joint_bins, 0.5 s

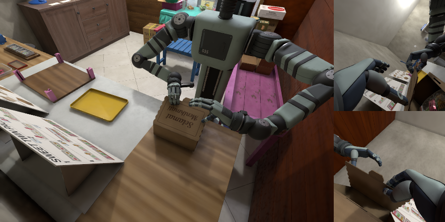R joints 51 37 77 127 -71 26 -147, 471 -9 925, 75 53 -41, 47 3 88, 0, tips 14 37 101, 17 46 104, 3 48 104, -10 48 102. L joints 95 54 57 94 -34 -43 -86, 503 93 962, 10 -82 -56, -8 56 -83, 81, tips 12 10 103, 18 -89 104, 3 -89 105, -10 -90 103. Torso joints 649. Base. Camera 911 186 1380, -60 -33 -73, -51 86 3

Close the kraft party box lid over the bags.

128 128 128 128 128 128 128 0 128 128 128 128 128 128 128 128 128 128 128 128 126 147 123 180 122 188 117 188 127 115 129 128 142 129 128 140 128 128 138 127 128 128 128 128
